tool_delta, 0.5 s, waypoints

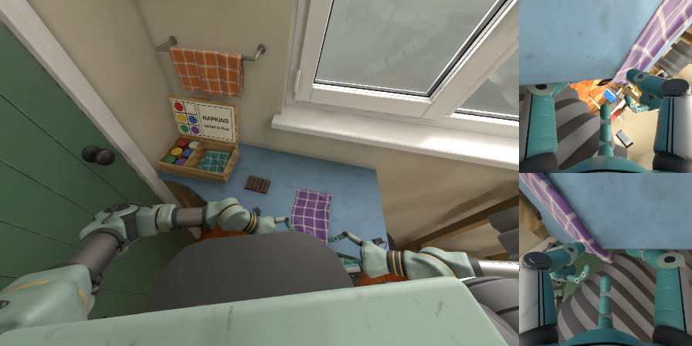R 239 606 143, -72 63 29, -4 39 -92, 62, tips 0 -39 147, 34 20 147, -34 20 147. L 95 614 184, 77 63 -13, 46 -39 80, 64, tips 0 40 146, 34 -20 147, -35 -20 146. Base. Head -6 52. Camera 623, 0 79 62, 100 0 0

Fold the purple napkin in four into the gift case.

R494495511500500500499t500500500i500499500m501500500 L492506514500500500487t500494499i492505498m508504499 B500500500
